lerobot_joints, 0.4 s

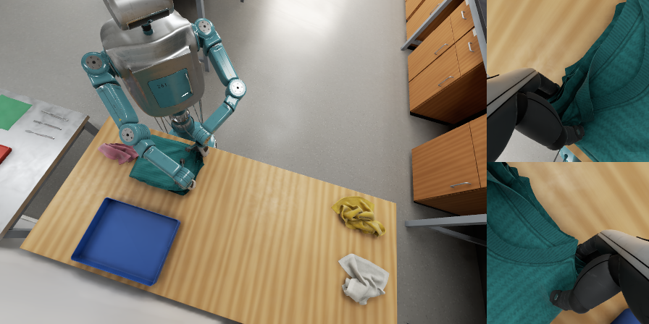R joints 71 6 -61 34 52 -91 -26, 541 -197 869, -46 -55 -70, 45 54 -72, 29, tips 15 25 124, 21 69 125, 4 69 125. L joints 72 8 -89 78 77 -80 103, 404 -45 868, -59 -40 -70, -58 -39 72, 20, tips 15 -29 123, 21 -64 125, 4 -65 125. Torso joints 344. Base. Camera 898 -113 1887, -27 25 -93, 52 85 7
{"right_j1.pos": 70.8, "right_j2.pos": 5.9, "right_j3.pos": -61.3, "right_j4.pos": 34.2, "right_j5.pos": 51.6, "right_j6.pos": -91.0, "right_j7.pos": -25.7, "right_grip.pos": 30, "right_thumb_x.pos": 14.8, "right_thumb_y.pos": 24.9, "right_thumb_z.pos": 124.1, "right_index_x.pos": 20.9, "right_index_y.pos": 69.0, "right_index_z.pos": 125.3, "right_middle_x.pos": 4.2, "right_middle_y.pos": 68.9, "right_middle_z.pos": 125.0, "left_j1.pos": 72.4, "left_j2.pos": 8.3, "left_j3.pos": -89.1, "left_j4.pos": 77.6, "left_j5.pos": 76.6, "left_j6.pos": -80.4, "left_j7.pos": 103.4, "left_grip.pos": 21, "left_thumb_x.pos": 15.1, "left_thumb_y.pos": -29.4, "left_thumb_z.pos": 123.4, "left_index_x.pos": 20.7, "left_index_y.pos": -63.8, "left_index_z.pos": 125.0, "left_middle_x.pos": 4.3, "left_middle_y.pos": -65.3, "left_middle_z.pos": 124.8, "t1.pos": 344.5, "forward.pos": 0.0, "left.pos": 0.0, "turn_left.pos": 0.0}

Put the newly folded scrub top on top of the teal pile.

{"right_j1.pos": 71.5, "right_j2.pos": 5.1, "right_j3.pos": -60.7, "right_j4.pos": 32.7, "right_j5.pos": 51.8, "right_j6.pos": -89.8, "right_j7.pos": -26.3, "right_grip.pos": 31, "right_thumb_x.pos": 14.7, "right_thumb_y.pos": 25.0, "right_thumb_z.pos": 124.1, "right_index_x.pos": 20.9, "right_index_y.pos": 68.9, "right_index_z.pos": 125.3, "right_middle_x.pos": 4.2, "right_middle_y.pos": 70.0, "right_middle_z.pos": 126.1, "left_j1.pos": 73.2, "left_j2.pos": 8.7, "left_j3.pos": -89.3, "left_j4.pos": 78.0, "left_j5.pos": 75.9, "left_j6.pos": -81.1, "left_j7.pos": 103.7, "left_grip.pos": 22, "left_thumb_x.pos": 15.1, "left_thumb_y.pos": -28.1, "left_thumb_z.pos": 124.4, "left_index_x.pos": 20.7, "left_index_y.pos": -63.6, "left_index_z.pos": 125.0, "left_middle_x.pos": 4.3, "left_middle_y.pos": -65.8, "left_middle_z.pos": 124.2, "t1.pos": 344.5, "forward.pos": 0.0, "left.pos": 0.1, "turn_left.pos": 0.0}
